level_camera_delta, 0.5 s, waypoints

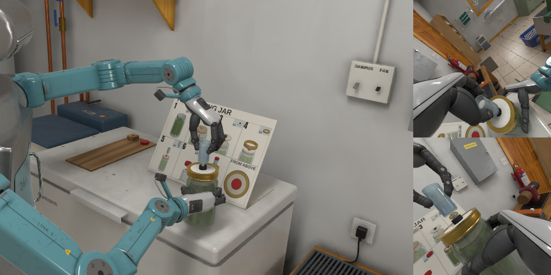R 25 562 1079, 3 20 98, 100 0 -3, 86, tips 15 -6 125, 21 95 126, 4 96 127. L 22 430 1083, 0 100 0, -89 0 46, 24, tips 15 -28 124, 22 -66 125, 4 -66 125. Base. Camera 667, 2 35 94, 100 -7 0

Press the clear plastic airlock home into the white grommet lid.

R500500500499500500485t501531502i499472499m501488499 L500523500500499500484t502475492i499515495m500509497 B499500500
